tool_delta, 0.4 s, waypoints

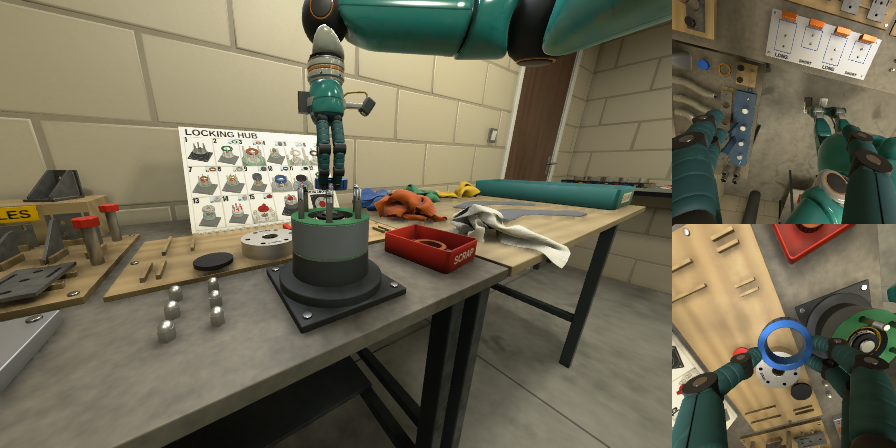R -17 21 412, -1 100 1, 20 1 -98, 48, tips 0 -32 145, 12 36 147, -12 31 146. L -460 -244 -172, 0 100 0, 77 0 64, 126, tips 0 75 145, 12 -74 147, -12 -74 147. Base. Head -40 15. Camera 1019, 0 26 97, 100 0 0

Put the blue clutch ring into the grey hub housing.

R484576470499500500485t500522494i500482497m500483496 L500500500 B500500500
